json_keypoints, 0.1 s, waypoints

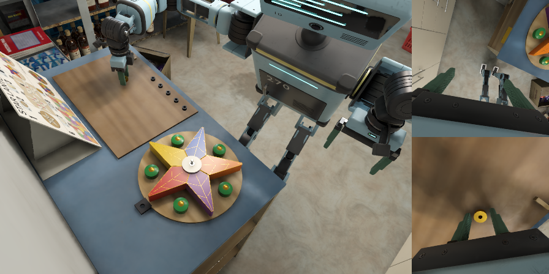R 394 -561 23, 0 0 -100, -83 -56 0, 42. L 377 251 238, 0 0 -100, 0 -100 0, 110. Base. Camera 934 151 784, -53 -30 -79, -59 80 9
{"right": {"points": [394.5, -561.1, 142.5, 420.2, -543.5, 22.6, 368.7, -578.2, 22.5]}, "left": {"points": [376.6, 251.4, 357.8, 376.6, 186.3, 237.9, 376.5, 316.3, 237.8]}, "base": [0.0, 0.0, 0.000]}

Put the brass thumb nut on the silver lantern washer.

{"right": {"points": [394.7, -561.4, 143.2, 402.7, -555.1, 23.3, 386.3, -566.5, 23.2]}, "left": {"points": [376.5, 251.5, 358.0, 376.5, 186.4, 238.0, 376.4, 316.4, 238.0]}, "base": [-0.1, 0.2, 0.001]}
